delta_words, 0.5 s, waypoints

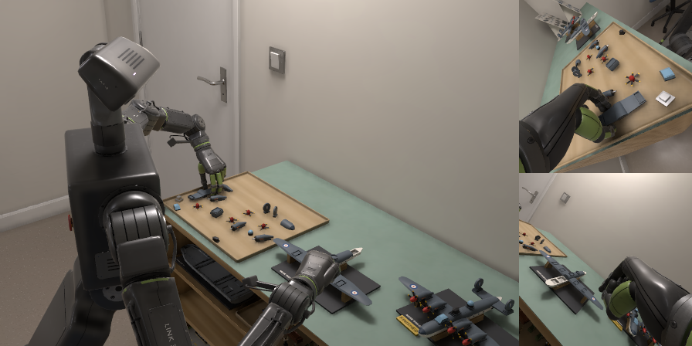R 142 810 1085, 29 76 58, 36 -65 67, 0, tips 21 44 80, 18 47 124, 6 44 74, -10 40 66, -22 38 59. L -159 947 1759, 0 100 0, -65 0 76, 34, tips 15 -22 124, 24 -71 126, 7 -71 126, -10 -40 66, -21 -39 60. Base. Camera 969, 0 45 89, 100 -1 0

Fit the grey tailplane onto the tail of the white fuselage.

R right 0 tipaway 0t500500500i500501501m500500501r500500500l500500500 L right 0 close 23t500497499i500507499m500506499r500500500l499500499 B500500500
